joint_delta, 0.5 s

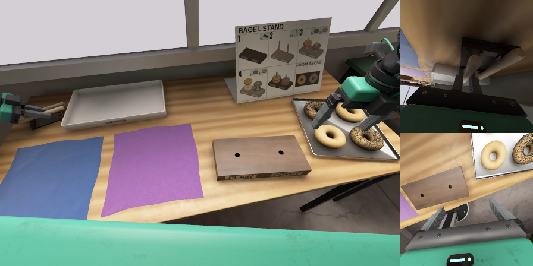R joints 103 73 -85 129 -76 101 -123, 416 -333 215, 0 1 -100, 0 -100 -1, 110. L joints 32 75 -33 64 123 -74 97, 578 637 40, 40 -60 -70, 84 54 1, 15. Torso joints 556. Base. Camera 128 4 539, 60 3 -80, 4 -100 0

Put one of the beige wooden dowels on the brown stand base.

R500500500500500500500500 L354576574719640638294485 B500500500
